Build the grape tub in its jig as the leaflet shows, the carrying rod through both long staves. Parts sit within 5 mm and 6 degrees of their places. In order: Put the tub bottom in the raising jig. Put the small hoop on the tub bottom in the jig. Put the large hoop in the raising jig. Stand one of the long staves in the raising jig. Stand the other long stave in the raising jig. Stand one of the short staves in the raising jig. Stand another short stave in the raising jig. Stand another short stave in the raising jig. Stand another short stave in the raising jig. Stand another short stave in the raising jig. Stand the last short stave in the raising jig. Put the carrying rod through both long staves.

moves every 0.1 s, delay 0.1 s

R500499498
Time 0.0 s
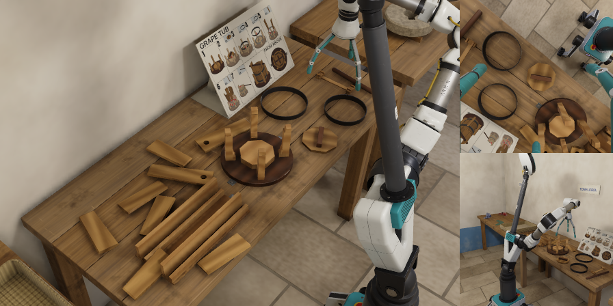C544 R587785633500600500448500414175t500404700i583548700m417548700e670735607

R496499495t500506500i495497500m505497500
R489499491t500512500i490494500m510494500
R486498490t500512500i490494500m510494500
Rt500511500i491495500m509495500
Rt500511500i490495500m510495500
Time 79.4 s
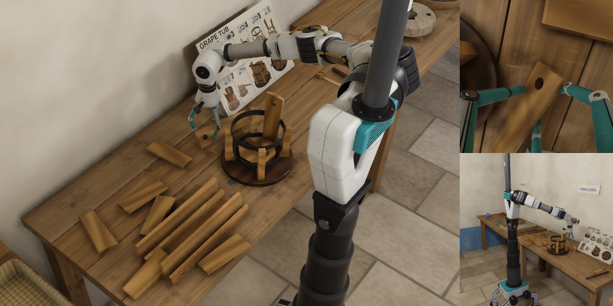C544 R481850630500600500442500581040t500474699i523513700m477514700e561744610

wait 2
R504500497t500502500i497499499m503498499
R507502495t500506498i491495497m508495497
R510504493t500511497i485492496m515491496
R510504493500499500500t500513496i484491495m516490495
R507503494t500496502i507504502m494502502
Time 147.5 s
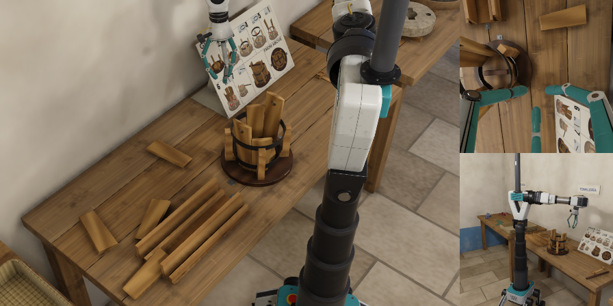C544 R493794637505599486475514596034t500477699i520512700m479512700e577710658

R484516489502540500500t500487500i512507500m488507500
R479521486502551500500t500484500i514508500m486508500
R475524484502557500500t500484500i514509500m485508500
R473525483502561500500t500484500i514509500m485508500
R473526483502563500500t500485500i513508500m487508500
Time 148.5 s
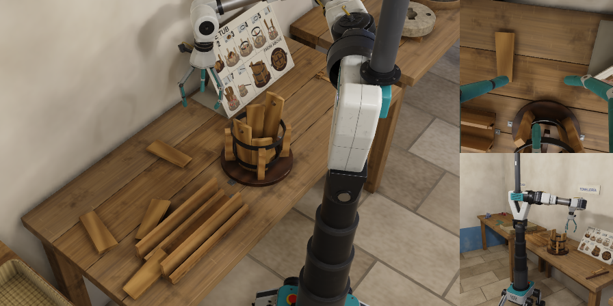C544 R472814627492600497597508522102t500442700i550529700m450529700e559719655

R472526483500564498500
R471526483500563498500
R471526483500563498500
R471526483500564499500
R471526483500564499500e463519479
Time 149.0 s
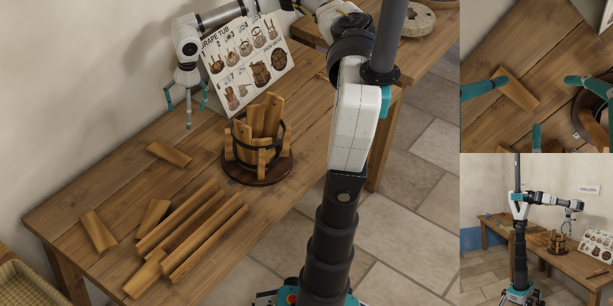C544 R460825621496600502579505438103t500442700i550529700m450529700e543727649

R471526484499564499500e466519478
R472526484498563500500e467519477
R472526485498564500500
R472525485498563500500
R473524485499560500500
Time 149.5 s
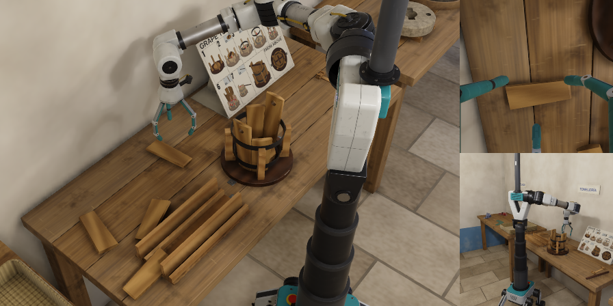C544 R449835616499600502510502400103t500442700i550529700m450529700e529735639

R475523486499555500500
R481517489499544501500
R487512492499532501500
R494506495500518501500
hold
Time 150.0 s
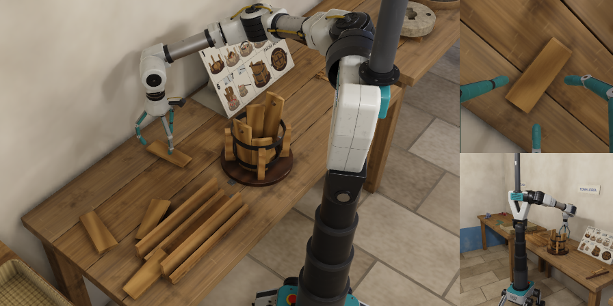C544 R440844611500600500447500415103t500442700i550529700m450529700e522741631

hold
hold
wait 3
R501498500
hold
hold
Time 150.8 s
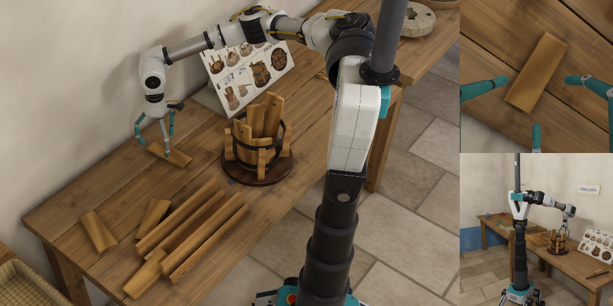C544 R440844611500600500443500418103t500442700i550529700m450529700e522741631

hold
R501504500
R501511500
R501520499
R501525498
R501525498
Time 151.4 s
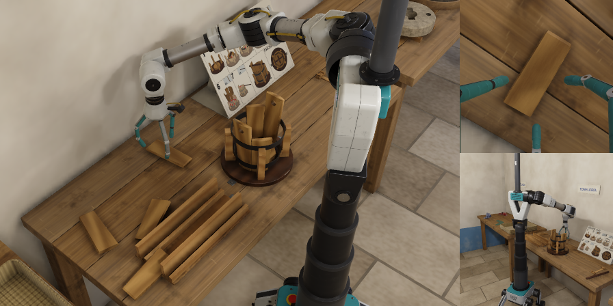C544 R440850612500600500443500418103t500442700i550529700m450529700e521743629

R501522499
R501515499
R501510499
hold
R501501499
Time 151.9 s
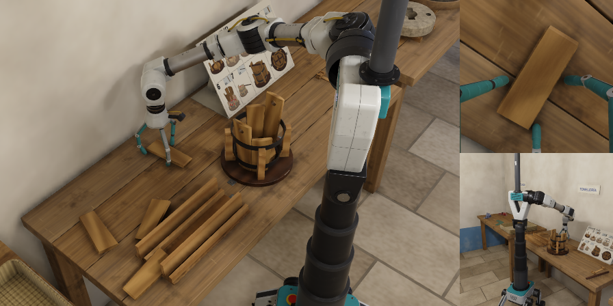C544 R440856611500600500443500418103t500442700i550529700m450529700e520746627

R501500499500501500500
Rt500503500i498499500m502499500
R501500499t500508500i493496500m507496500
Rt500512500i490494500m510494500
Rt500512500i489494500m510494500
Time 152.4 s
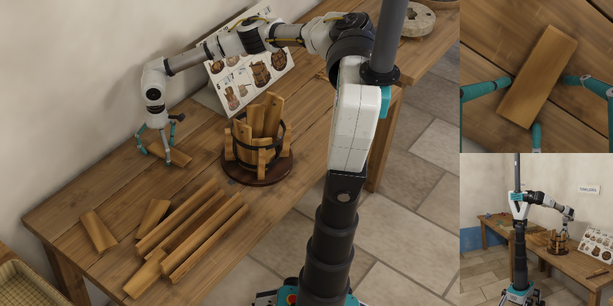C544 R440856611500600500443500418086t500452700i544525699m456526699e520747627

Rt500498500i489494500m510494500
Ri500501500m510494500
Ri502501500m510493500
Rm510494500
Rt500507499i491495499m506496499
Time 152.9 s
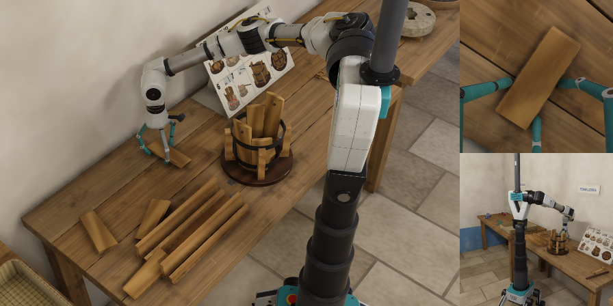C544 R439856611500600500443500418078t500448700i541524699m468519699e520747627

Rt500514498i482489497m512492497
Rt500519498i476486496m517489496
hold
Rt500518498i484490497m516490497
Rt500517497i487492497m514492497
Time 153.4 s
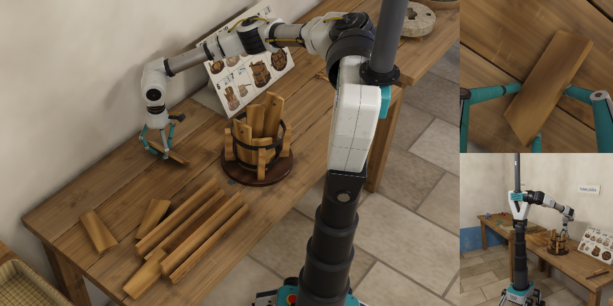C544 R440857611500600500443500418022t500474697i511507695m490506695e520747627

Rt500515497i488493497m512493497
Rt500512499i490494498m510494498
Rt500510499i492495499m508495498
Rt500510499i491495498m509494498
Rt500508499i493496499m507495499
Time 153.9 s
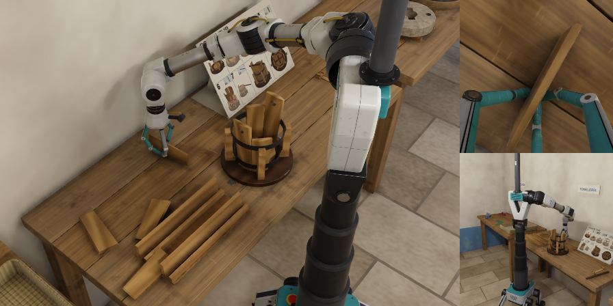C544 R440857611500600500443500418006t500483697i505503695m496503695e520747627

Rt500505500i497498500m503497500
Rt500502500i500500501m500499501
Rt500501500i501501501m499500501
R501496499t500501500i500500499m500499500
R500492499t500500499m501500499
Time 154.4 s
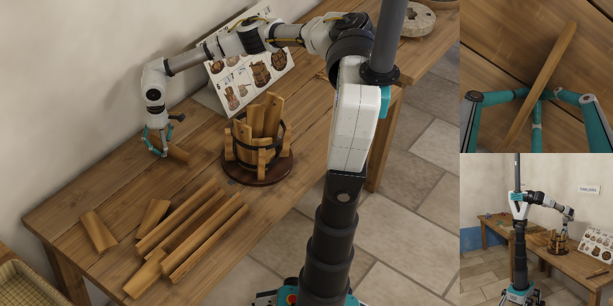C544 R440857611500600500443500418008t500482698i507504697m495504697e520747627

R499486500t500499499i500500499m500500499
R499482500t500498499i501501500m499501499
R499482500t500498500i502501500m498501500
R499485500t500494501i507504501m492504501
R497490501t500490501i512507502m483508502
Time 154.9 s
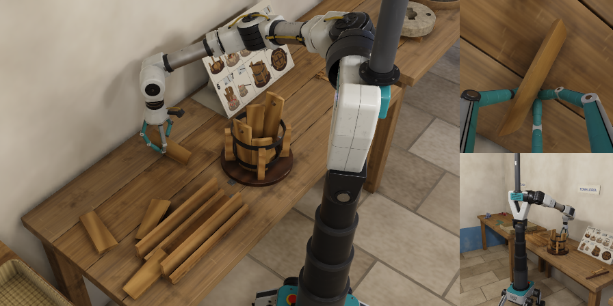C544 R439851612500600500443500418016t500478698i510506696m492506697e520744628

R495494503t500491502i511506503
R490496506t500496501i508504502m492504502
R487498509i504502501
R487498508
R490499507
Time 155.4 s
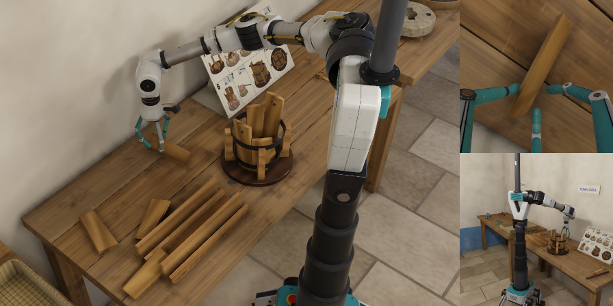C544 R435850615500600500443500418042t500469699i522512699m478513699e517744626

hold
R498498501m499500500
hold
hold
hold
R499501497500498500500t500502500i498499500m502499500
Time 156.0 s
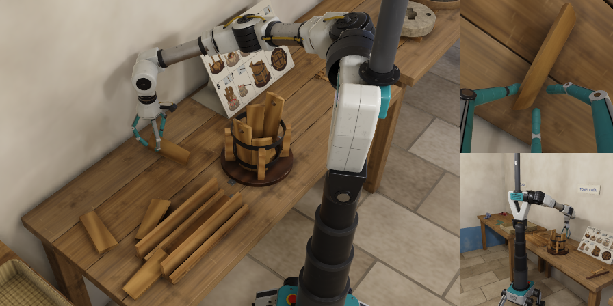C544 R433850616500600500443500418042t500469699i522513699m477513699e516744625

R496503494500497500500t500504500m503499500
R494504492500496500500t500504500
R493504491500496501500t500504500
Rt500501500i498499500m502498500
R499501496t500506499i492496498m508495498
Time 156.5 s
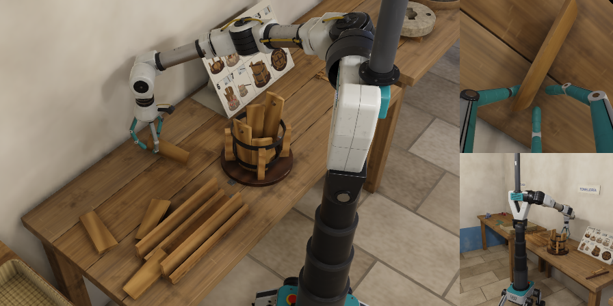C544 R431852614500600500447500415033t500474699i519511699m481511699e514745622

Rt500501500i500500501m501499500
Rt500505499i496497499m505497499
Rt500509498i491494497m510495497
Rt500514496i484491494m516491494
Rt500511497
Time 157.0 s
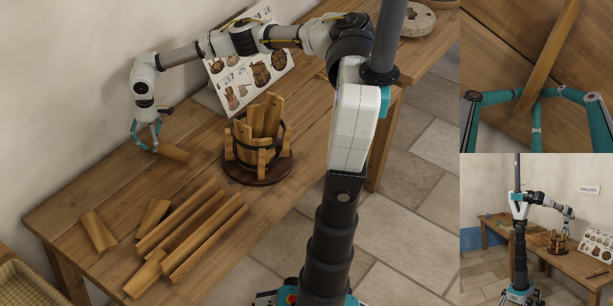C544 R431852613500600500447500415010t500483698i506505695m495506696e514745622

Rt500512497i492494497m508492497
Rt500512497i494493498m505492498
Ri494492498m505491498
hold
Ri495491497
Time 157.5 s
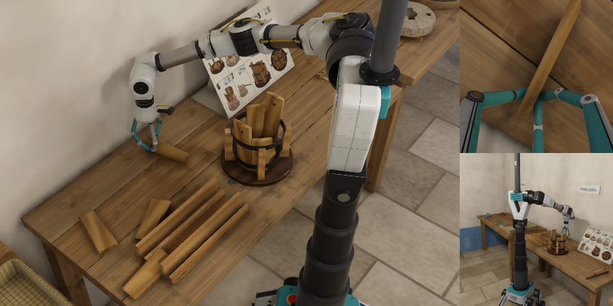C544 R431852613499600500447499415009t500483698i506505696m495506696e514745622

hold
Rm504490497
R501498499t500508498i499493499m500492499
R502495499t500506499i502494500m497494500
R503488498t500505499i504496501m495496501
R505480496t500505499i505497501m494497501
R508472494t500504499i505499501m494498501
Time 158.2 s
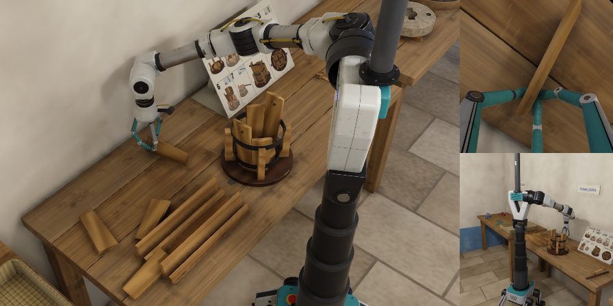C544 R431850613500600500447500415011t500482699i508504697m493505697e515744623

R512466492m496499501
R517461489t500503499i501500500
R523458485m499499500
R530458482500500499500m499500500
R535460479
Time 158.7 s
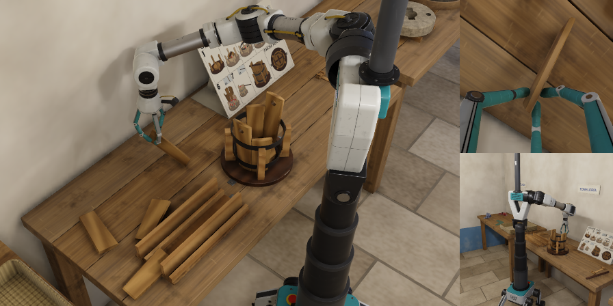C544 R437837610499600500447500415016t500482699i512506698m489506698e522737633

R538464476i498498499m501500500
R540469475
R536472477
R529474482i499499500
R520476488t500502500e509489509
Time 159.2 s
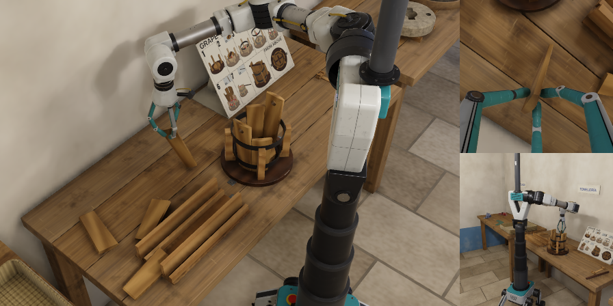C544 R452823601499600500447500415015t500482698i511506698m489507698e530732641

R511480493e503490505
R505486496
hold
Rt500503499i498498499m501499500
hold
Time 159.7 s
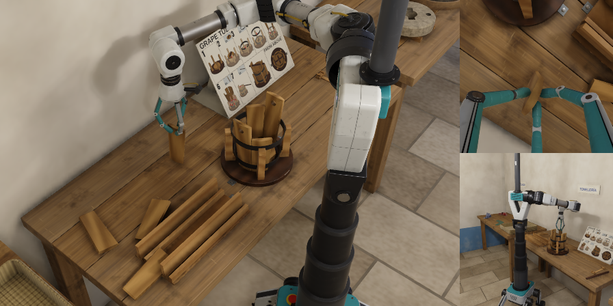C544 R455817599500600500447500415016t500482699i511506698m489507698e531729643

hold
Rt500507498i493495497m508495497
R501497499t500513496i485490494m515491494
R501490499t500518494i480487491m520488491
R501481499500499500500t500519493i484487491m513489493
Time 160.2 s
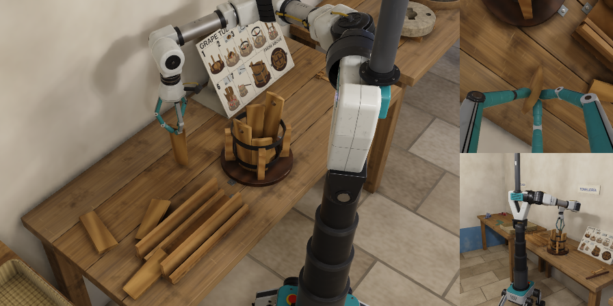C544 R455817599500600500447500415007t500484698i506505697m497505697e531729643

R503467499500493500500t500520493i484486492m512489494
R505457500501485500500
R509454503501472500500i485485492m512488494
R513459505501459500500
R516465507501447500500
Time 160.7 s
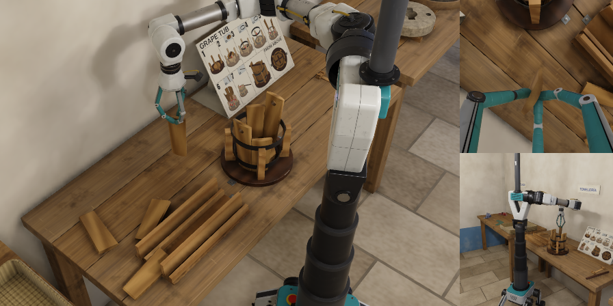C544 R457804600500600501465500406007t500484698i506505697m497505697e534723645

R518470508501440501500
R519472509501437501500t500519494i485484492m511487494
R520474509501436500500
R520473509502435500500i486483491e523485512
R520474509501435500500e523485511
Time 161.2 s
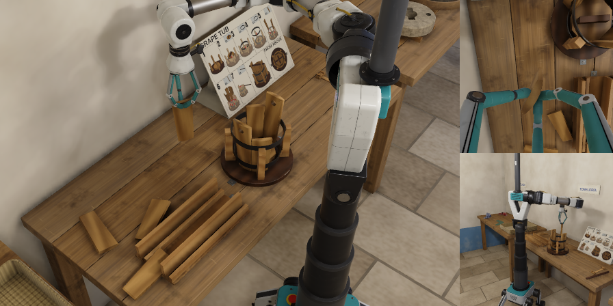C544 R464791604498600501554502416007t500483699i506504697m497505697e542717650

R520474509501435501500e525485511
R520474509500435501500m510487494
R520474509500435501500
R519474509500435501500
R519475509500435501500i487483492m509488495
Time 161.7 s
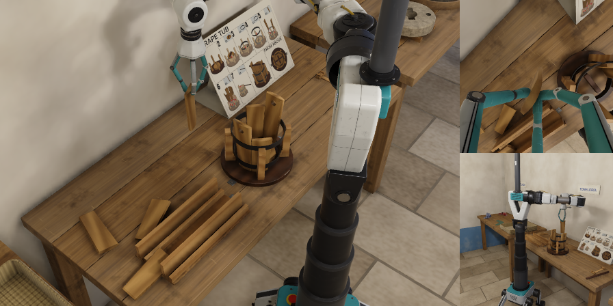C544 R472781608496600499600504491007t500483699i506504697m497504697e551712654

R519476510499436501500
R521480510499436501500
R522484511499437501500t500521493i487483491m508488495
R524490513499437501500
R526494513499436500500
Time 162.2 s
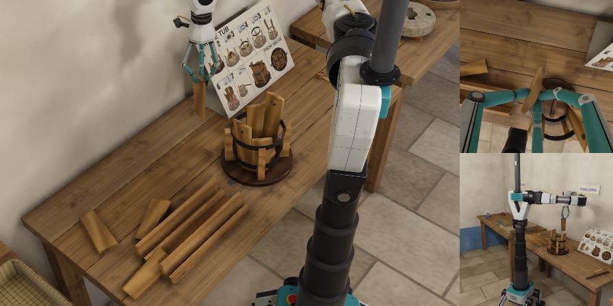C544 R479774612497600495575505566007t500483699i506503697m497504697e561710656

R528497514499435499500i488482491m507488495
R528498514499434499500
R528499514498434499500m506488496e525494504
R528499515498434499500
R528498514498437499500
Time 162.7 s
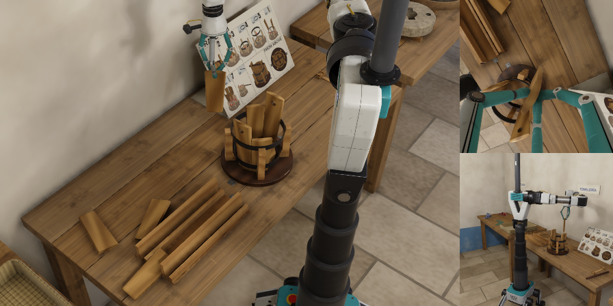C544 R491774619504600494494507600007t500483699i506503697m496504697e570708658

R526498512499442499500
R520498509499454499500m505488496
R514498506499466500500
R508499502500480500500
R505499500
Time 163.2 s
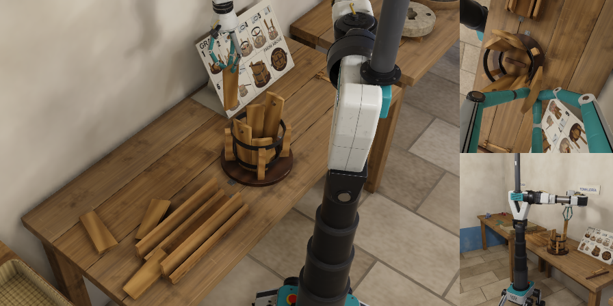C544 R499773623508600496432509573007t500483699i506503697m496504697e576708658

hold
Ri489482492m504487496
hold
hold
R502503497499499498500
R504508495499499496500
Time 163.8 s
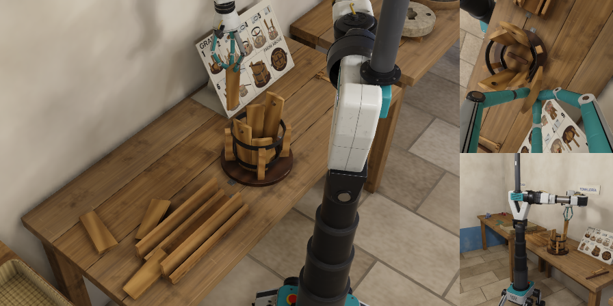C544 R500774624508600497428508569007t500483699i506503697m496504697e576708658

R507515492499498494500
R509521490499499493500
R509526491500499495500t501522492i489483492m503486496
R508530492
R507536494
